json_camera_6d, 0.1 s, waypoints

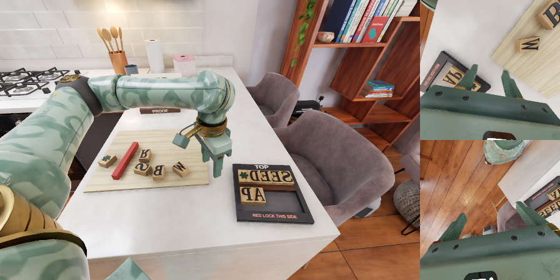R 336 137 115, 0 77 63, -83 -35 43, 110. L 4 70 465, 0 77 63, -47 -56 68, 54. Base. Head 34 39. Camera 433, 0 -77 -63
{"right": {"position": [0.336, 0.137, 0.115], "rotation": [-0.555, 0.526, -0.644, -0.832, -0.353, 0.429], "gripper": 0.110}, "left": {"position": [0.004, 0.070, 0.465], "rotation": [-0.882, 0.299, -0.363, -0.471, -0.558, 0.684], "gripper": 0.054}, "base": [0.000, 0.000, 0.000], "head": [0.589, 0.686]}

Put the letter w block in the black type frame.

{"right": {"position": [0.336, 0.138, 0.115], "rotation": [-0.556, 0.527, -0.643, -0.831, -0.352, 0.430], "gripper": 0.110}, "left": {"position": [-0.066, 0.059, 0.494], "rotation": [-0.699, 0.447, -0.559, -0.715, -0.443, 0.540], "gripper": 0.055}, "base": [0.000, 0.000, 0.001], "head": [0.581, 0.686]}
